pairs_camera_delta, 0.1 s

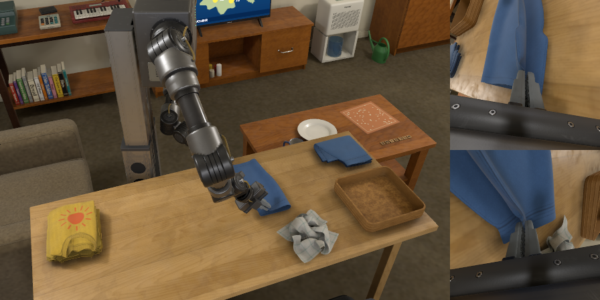R 154 210 1664, 63 42 66, 69 -69 -22, 3. L -12 68 1834, 74 67 5, -66 71 26, 3. Base. Camera 2037, 0 -77 -64

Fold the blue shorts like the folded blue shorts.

R: position x=+0 y=-1 z=-1 grip=+15 | L: position x=+0 y=+0 z=+0 grip=+9 | base forward=+0 left=+0 turn_left=+0.0
